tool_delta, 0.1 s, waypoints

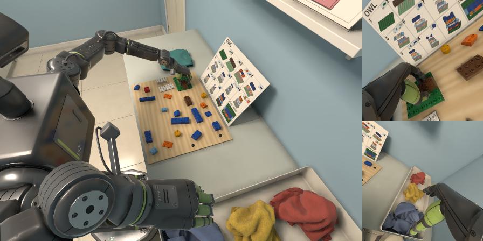R -21 406 86, 0 100 0, 99 0 16, 96, tips 15 -12 123, 21 106 124, 4 106 125, -13 107 122, -28 104 102. L -4 778 874, 0 100 0, -96 0 -29, 26, tips 16 -26 124, 24 -66 125, 7 -66 125, -10 -42 56, -22 -41 51. Base. Camera 820, -2 80 60, 100 3 0

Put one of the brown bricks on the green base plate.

R500500500500500500500 L500500500500500501486t503468488i498517495m498515494r500501501l501501501 B500499500
